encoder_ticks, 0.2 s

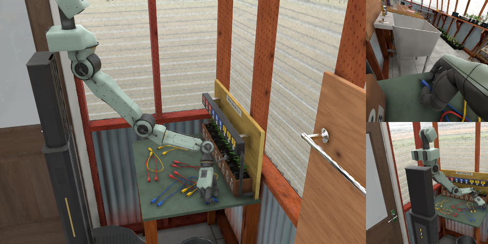R joints 19 35 41 -42 -77 127, 630 -345 9, 26 -21 -94, -63 -78 0, 13, tips 22 33 129, 23 79 130, 8 52 90, -13 48 80. Torso joints 785. Base. Camera 235 -1622 1121, 17 88 -45, 98 -20 -2
2264,2446,2513,1567,1174,3497,13,22,33,129,23,79,130,8,52,90,-13,48,80,785,0,0,2048

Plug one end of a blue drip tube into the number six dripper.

2266,2460,2465,1560,1200,3520,13,22,33,129,23,79,130,8,52,90,-13,49,80,785,0,0,2048
